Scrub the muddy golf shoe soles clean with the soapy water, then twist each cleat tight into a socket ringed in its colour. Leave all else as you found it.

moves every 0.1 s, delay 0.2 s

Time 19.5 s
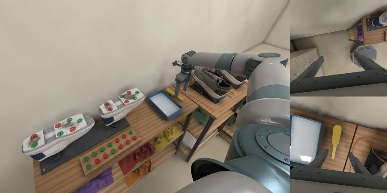C543 R563657419500600500576500565085e609567353 L339595233500600500583500555128e353548151 E467544

R476515516
R488520508
R497516502
R500508500501500500500
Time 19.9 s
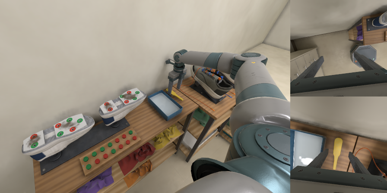C544 R553660426499600499577501563085e599570358 L339595233500600500583500555128e353548151 E467544

hold
R501500499
hold
hold
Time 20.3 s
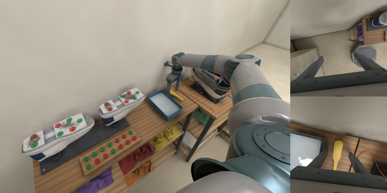C543 R552664427500600500577500563085e598571359 L339595233500600500583500555128e353548151 E467544

R494499504500501500485
R488499507
R488499507
R493499504
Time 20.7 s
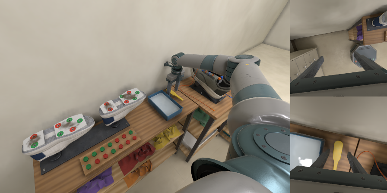C543 R551664427500600500578500563070e598571359 L339595233500600500583500555128e353548151 E467544

R498499501
hold
hold
hold
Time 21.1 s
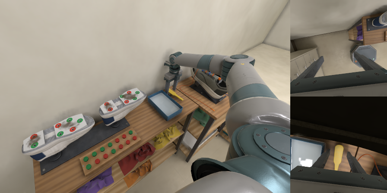C544 R549664429500600500578500563070e594572361 L339595233500600500583500555128e353548151 E467544

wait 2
R501499499500500500460
R501499499500500500460
R501499499500500500460
R501499499500500500466
